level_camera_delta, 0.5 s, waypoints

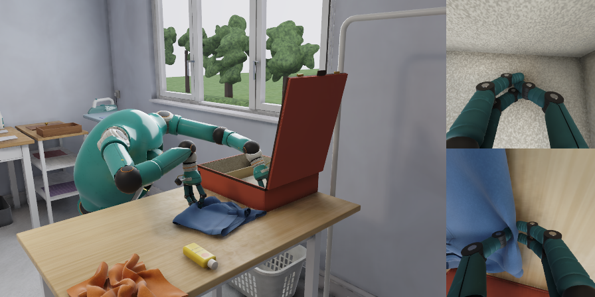R -118 598 1415, 14 98 -11, -75 18 64, 3, tips 0 -21 144, 12 0 145, -12 -1 145. L 207 604 1506, 37 83 -42, -76 1 -65, 0, tips 0 -2 141, 12 -3 144, -12 10 136. Base. Camera 624, 0 25 97, 100 1 0

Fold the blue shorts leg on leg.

R501501499501500501530t500496501i500526501m500526501 L497528504503500501501t500482488i500515492m500504500 B500500500
